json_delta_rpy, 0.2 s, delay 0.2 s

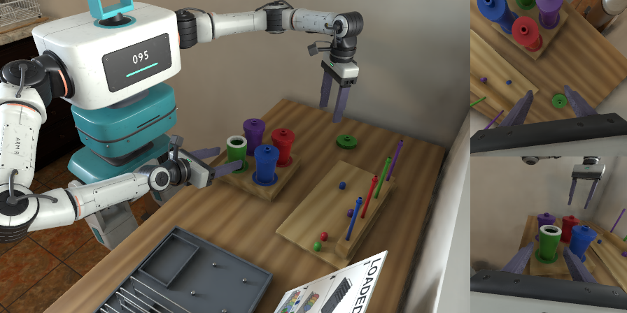R 337 103 939, 8 95 -31, 100 -9 0, 78. L 499 404 1019, 0 0 -100, -79 61 0, 82. Base. Camera 855 -512 1578, -49 62 -62, 78 62 1

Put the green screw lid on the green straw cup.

{"left": {"position": {"x": 6.0, "y": 25.8, "z": -24.3}, "rotation": {"roll": 0.1, "pitch": -0.1, "yaw": 8.4}}}
